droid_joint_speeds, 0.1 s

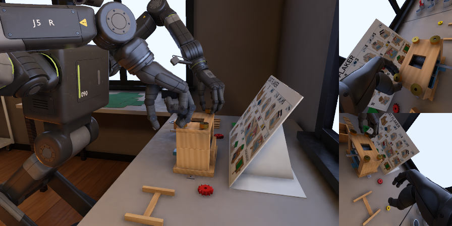R joints 137 69 -118 120 95 -57 19, 447 -246 220, 0 0 -100, 85 53 0, 40, tips 15 19 124, 24 74 125, 6 74 125, -10 40 66, -21 39 59. L joints 144 23 -147 109 104 -18 36, 508 84 167, 0 0 -100, -81 59 0, 29, tips 15 -25 125, 23 -69 126, 7 -69 125, -10 -40 66, -21 -39 60. Torso joints 225. Base. Camera 573 -701 377, -25 93 -28, 97 25 -2

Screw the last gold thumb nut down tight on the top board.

[0.00, 0.00, 0.00, 0.00, 0.01, 0.00, 0.00, 0.59, 0.000, 0.000, 0.000, 0.000, 0.000, 0.000, 0.000, 0.000, 0.000, 0.000, 0.000, 0.000, 0.000, 0.000, 0.000, -0.01, -0.09, 0.19, 0.15, -1.18, -0.64, 2.07, 0.70, 0.000, 0.000, 0.000, 0.000, 0.000, 0.000, 0.000, 0.000, 0.000, 0.000, 0.000, 0.000, 0.000, 0.000, 0.000, -0.002, 0.000, 0.000, 0.00]
